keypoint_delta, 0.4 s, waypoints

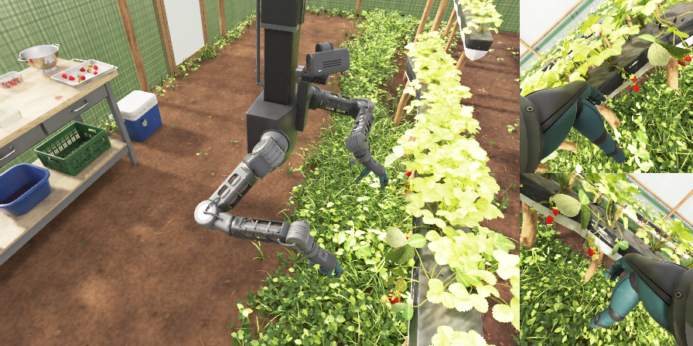R 240 1061 600, 4 100 4, 93 -2 -37, 82, tips 15 -2 124, 24 92 126, 6 97 125, -10 40 66. L 504 1000 994, 0 100 0, -93 0 36, 96, tips 15 12 123, 21 -106 124, 4 -106 125, -13 -107 122. Base. Camera 1815, 0 68 73, 100 0 0

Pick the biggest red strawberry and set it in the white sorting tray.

R500522467566494546528479544t500513500i500493500m500492500r500500499 L500500500
